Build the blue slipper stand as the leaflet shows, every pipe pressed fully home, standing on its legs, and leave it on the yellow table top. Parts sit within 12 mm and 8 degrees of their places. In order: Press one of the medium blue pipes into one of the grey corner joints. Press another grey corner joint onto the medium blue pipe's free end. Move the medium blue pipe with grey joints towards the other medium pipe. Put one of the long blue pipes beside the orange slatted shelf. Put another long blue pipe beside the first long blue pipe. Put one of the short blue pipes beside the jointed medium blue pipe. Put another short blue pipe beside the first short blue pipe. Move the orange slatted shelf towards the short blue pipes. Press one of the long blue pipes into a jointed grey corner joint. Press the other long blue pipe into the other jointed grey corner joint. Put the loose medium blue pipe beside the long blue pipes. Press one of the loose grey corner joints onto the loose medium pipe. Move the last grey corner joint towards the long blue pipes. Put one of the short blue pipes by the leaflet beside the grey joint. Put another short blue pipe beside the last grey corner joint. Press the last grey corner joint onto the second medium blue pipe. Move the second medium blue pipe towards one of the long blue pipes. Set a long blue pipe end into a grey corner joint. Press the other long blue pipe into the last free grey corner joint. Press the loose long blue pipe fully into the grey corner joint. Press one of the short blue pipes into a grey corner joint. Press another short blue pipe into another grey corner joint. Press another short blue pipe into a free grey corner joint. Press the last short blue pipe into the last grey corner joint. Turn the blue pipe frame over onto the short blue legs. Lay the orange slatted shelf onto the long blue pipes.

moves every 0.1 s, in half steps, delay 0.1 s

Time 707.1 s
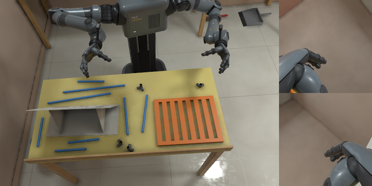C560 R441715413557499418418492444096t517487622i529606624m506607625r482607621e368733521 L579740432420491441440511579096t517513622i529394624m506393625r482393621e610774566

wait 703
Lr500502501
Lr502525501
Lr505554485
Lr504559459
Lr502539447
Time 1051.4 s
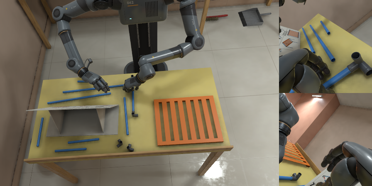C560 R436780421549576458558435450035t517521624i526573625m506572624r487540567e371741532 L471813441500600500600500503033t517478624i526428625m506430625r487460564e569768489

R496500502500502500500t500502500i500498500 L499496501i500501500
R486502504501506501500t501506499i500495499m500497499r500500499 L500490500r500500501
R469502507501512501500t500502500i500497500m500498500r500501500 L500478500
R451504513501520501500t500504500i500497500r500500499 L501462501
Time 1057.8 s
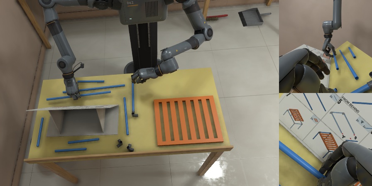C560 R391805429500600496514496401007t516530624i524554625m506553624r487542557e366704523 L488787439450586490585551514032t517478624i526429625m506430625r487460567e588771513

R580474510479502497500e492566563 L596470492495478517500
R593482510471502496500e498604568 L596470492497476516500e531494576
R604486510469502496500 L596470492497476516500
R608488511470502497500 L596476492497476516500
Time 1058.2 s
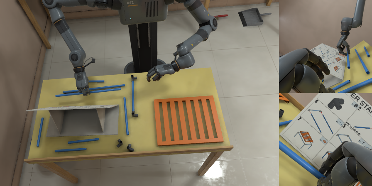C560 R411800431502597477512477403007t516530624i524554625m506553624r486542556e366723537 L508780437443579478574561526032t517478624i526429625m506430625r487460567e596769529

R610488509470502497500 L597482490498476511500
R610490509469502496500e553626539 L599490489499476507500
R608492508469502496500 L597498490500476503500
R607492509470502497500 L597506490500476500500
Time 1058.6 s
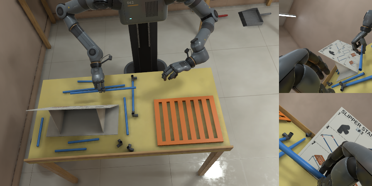C560 R435798432504590456509455411007t516530624i524554625m506553624r486542556e377750545 L529777435443575466565566538032t517478624i526429625m506430625r487460567e599767542

R608490511470502497500e584600526 L599508489501476499500
R610492509474502496500e582582514 L600508490501476499500
R609496507480500495500e576570498 L599508492501474499500
R611500505491500498500 L592508491501476499500
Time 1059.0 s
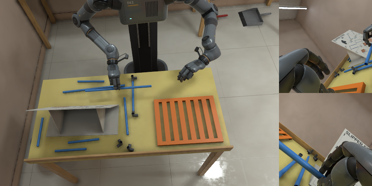C560 R459795434505579439507439421007t516530624i524554625m506553624r486542556e395769548 L551779432451576457557565550032t517478624i526429625m506430625r487460567e599765551

R609504504506500500500 L580508491501478499500
R608508502517502499500 L563506492501484499500
R608512502527502500500 L542504495501490499500
R611512502531500501500e596542444 L524502497501494499500
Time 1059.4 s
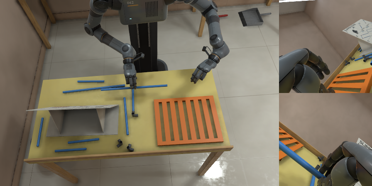C560 R482797435504585447505447415007t516530624i524554625m506553624r486542556e413781540 L565780430457576452551565557032t517478624i526429625m506430625r487460567e599764554

R611514502531500501500e600534442
R611514502531502501500e595522432
R611514502533502500500e578510409
R611512502531500501500e566498393
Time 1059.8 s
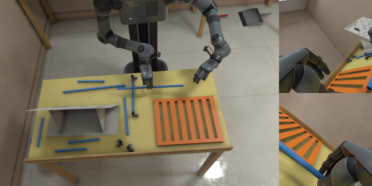C560 R506801436502595468505468405007t516530624i524554625m506553624r486542556e433786525 L567780430458577452550564558032t517478624i526429625m506430625r487460567e599764554

R611514502531500501500e567488391
R608512502530500500500e571476397
R605514503530500500500e574470414
R589520502526500501500e564468431
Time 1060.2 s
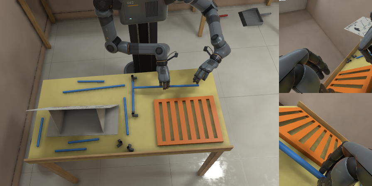C560 R529804437500599490504490401007t516530624i524554625m506553624r486542556e448782503 L566780430458577452550564558032t517478624i526429625m506430625r487460567e599764554

R568526505520500499500e542468444
R541530502513502498500e519476455
R518534500e498484466
R506530500e489490477
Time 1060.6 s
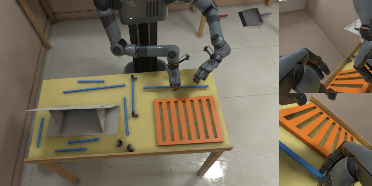C560 R539811438500600500503500400007t516530624i524554625m506553624r486542556e454776493 L567780430458577452550564558032t517478624i526429625m506430625r487460567e599764554

R500520500e489494482
R500512500e492496491
hold
hold
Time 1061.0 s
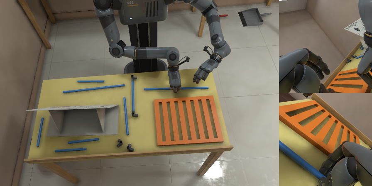C560 R539814438500600499503499400007t516530624i524554625m506553624r486542556e453775490 L566780430458577452551564558032t517478624i526429625m506430625r487460567e599764554

hold
Rt501512497i500494498m500495498
Rt499500500i500499500m500499500
Rt500499500i500501500m500501500
Rt500499500i500502500m500502500
Rt500499500i500502500m500503500
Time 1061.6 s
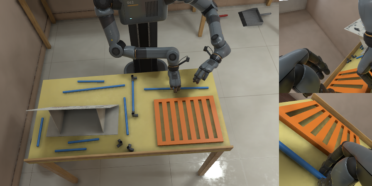C560 R539814438500600500503500400010t516528624i524555625m506554625r486542556e452775490 L566780430458577452550564558032t517478624i526429625m506430625r487460567e599764554

Rt500498500i500503500m500503500
Rt500493499i501511500m500511500r500499504
Rt501488499i501514500m500514500r500499505
Rt501489499r500499505
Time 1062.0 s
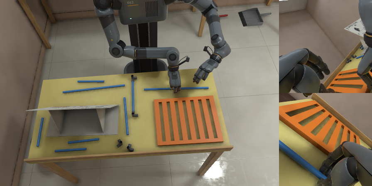C560 R539814438500600500503500400021t516525624i525562625m506562625r487541558e452775490 L566780430458577452550564558032t517478624i526429625m506430625r487460567e599764554

Rt501495499i501507500r500499506
Rt500503500r500499505
Rt500506501m500501500r500500504
R500496500t500505501i500500499m500501500r500500502
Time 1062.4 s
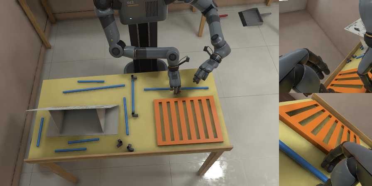C560 R539814438500600500503500400035t517519623i526571625m506570625r487540565e452775490 L566780430458577452550564558032t517478624i526429625m506430625r487460567e599764554

R500488500t500503500i500499500
R499474499
R496460499
R481452497494500500500t500502500m500499500
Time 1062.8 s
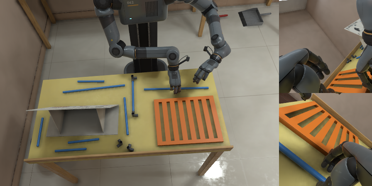C560 R539810437500600500503500400031t517523624i526571625m506571625r487540566e452775490 L566780430458577452550564558032t517478624i526429625m506430625r487460567e599764554

R463452494487500499500t500501500i500499500
R440460489480498501500
R417470482473498500500e413508498
R401478479466500499500e393504503
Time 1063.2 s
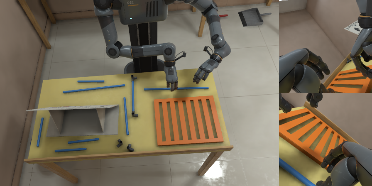C560 R530801435500599488504488401029t517524624i526570625m506570625r487540566e440776489 L567780430458577452550564558032t517478624i526429625m506430625r487460567e599764554

R394484478463500499500e385498512
R393484479463500499500e384488519
R393486479463500499500e384480525
R394486478463500499500e388470529
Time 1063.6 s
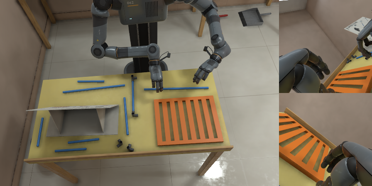C560 R507796430502593463504462407029t517524624i526570625m506570625r487540566e415774493 L566780430458577452550564558032t517478624i526429625m506430625r487460567e599764554

R392488476463500499500e391462535
R393488482469498499500e397454537
R395492489477498498500e404446538
R394498499e410438541
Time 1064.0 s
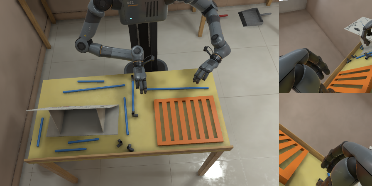C560 R484793425503581442504441419029t517524624i526570625m506570625r487540566e393764501 L566780430458577452550564558032t517478624i526429625m506430625r487460567e599764554

R396504512504500501500e416428543
R396508520519500503500e420416544
R398510527527498503500e426400541
R400512531530498503500e434388538
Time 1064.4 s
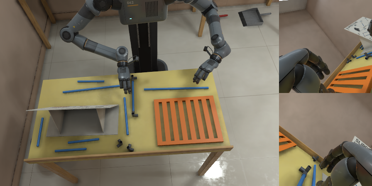C560 R461794428503585447505447416029t517524624i526570625m506570625r487540566e375746510 L566780430458577452550564558032t517478624i526429625m506430625r487460567e599764554

R398512533533500502500e447376536
R397512531533500502500e462366530
R398514530533500502500e476360524
R397514531533498502500
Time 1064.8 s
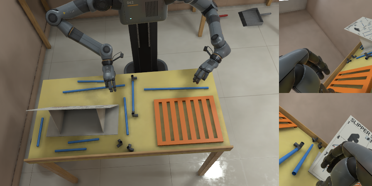C560 R439797436502595468507468405029t517524624i526570625m506570625r487540566e366717517 L566780430458577452550564558032t517478624i526429625m506430625r487460567e599764554

R400512531530498503500
R404512530530500503500
R412512526527500503500
R432510519521500503500
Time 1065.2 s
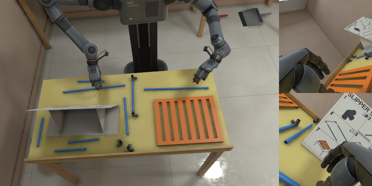C560 R418800443501600491507490401029t517524624i526570625m506570625r487540566e369693519 L566780430458577452550564558032t517478624i526429625m506430625r487460567e599764554

R454506513514500502500
R475502507508500500500
R489500503
hold
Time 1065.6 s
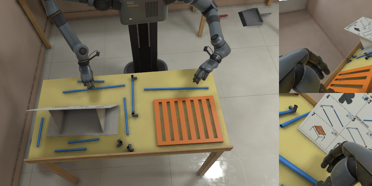C560 R409801446501600500507500400029t517524624i526570625m506570625r487540566e371688519 L566780430458577452550564558032t517478624i526429625m506430625r487460567e599764554

R500500500
hold
R500504500
R500510500
R500520500500498500500
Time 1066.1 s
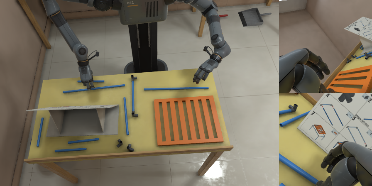C560 R409802446500600500507500400029t517524624i526570625m506570625r487540566e370690519 L566780430458577452550564558032t517478624i526429625m506430625r487460567e599764554

R501530499
R500536497
R499538499
R499534499
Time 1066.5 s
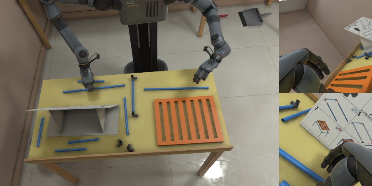C560 R409810445501600500508500400029t517524624i526570625m506570625r487540566e368699519 L566780430458577452550564558032t517478624i526429625m506430625r487460567e599764554

R501528501
R501520501
R500514500
hold
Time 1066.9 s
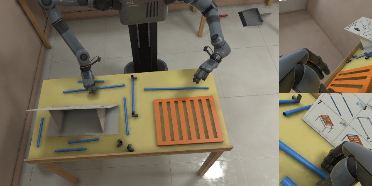C560 R409814445501600500508500400030t517524624i526570625m506570625r487540566e367704519 L566780430458577452550564558032t517478624i526429625m506430625r487460567e599764554

hold
Rt500504500i499495500m500495500
hold
Rt500505500i499494500m500495500
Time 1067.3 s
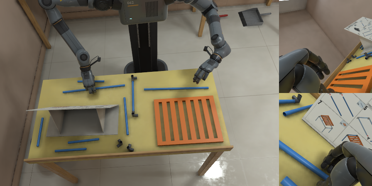C560 R409814445500600500508500400026t517524624i525566625m506566625r487540566e367704519 L567780430458577452550564558032t517478624i526429625m506430625r487460567e599764554

R499508499t500505500i499494500m500495500
Rt500505500i499494500m500495500
Rt500506500i499494500m500495500
Rt500507500i499494500m500495500
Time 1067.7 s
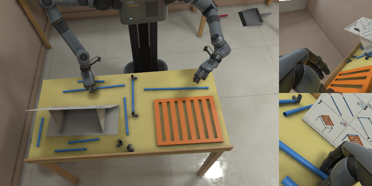C560 R409814446500600501508501400018t517526624i525559625m506561625r487540566e367704519 L567780431458577452550564558032t517478624i526429625m506430625r487460567e599764554

Rt500508500i499494500m500495500
R497508497t500510499i499494499m500495500
Rt500511499m500494500
Rt500510498m500499499
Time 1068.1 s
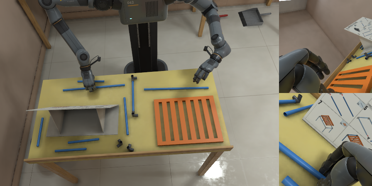C560 R409814446501600501508501400011t517527625i524554625m506554625r487540566e367703519 L567780431458577452550564558032t517478624i526429625m506430625r487460567e599764554

Rt501517495i499494497m500497497r500500498
Rt502525492i499490496m500494496r500500497
Rt503526491i499489496m500492496
Rr500500497
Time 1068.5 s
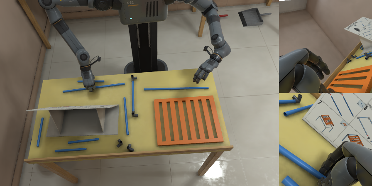C560 R409814446501600501508501400007t516530624i524553625m506554624r487540564e367703519 L567780431458577452550564558032t517478624i526429625m506430625r487460567e599764554

Ri499489496r500500497
hold
Rr500500497
hold
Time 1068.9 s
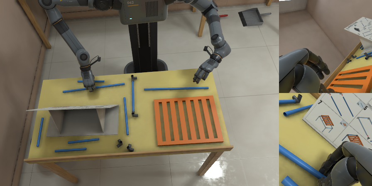C560 R409814446501600500508500400007t516530624i524553625m506554624r487540561e367704519 L567780431458577452550564558032t517478624i526429625m506430625r487460567e599764554

R497504497499500501500
R499496499r500501498
R500482497
R504464498
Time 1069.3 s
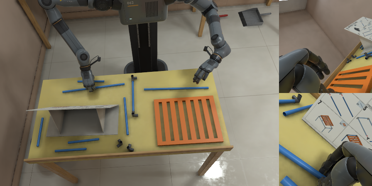C560 R409812445500600500508500400007t516531624i524554625m506554624r487541558e367702519 L566780430458577452550564558032t517478624i526429625m506430625r487460567e599764554

R515452498i499488495r500501499
R535450494
R557460487
R578472481500502500500
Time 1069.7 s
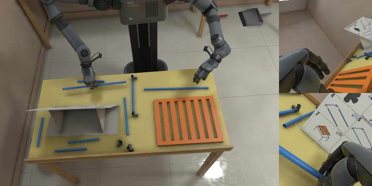C560 R416803444500600500508500400007t516531624i524554625m506554624r487542557e368696518 L567780430458577452550564558032t517478624i526429625m506430625r487460567e599764554

R594482479
R601484480
R604484480e505608456
R605486478
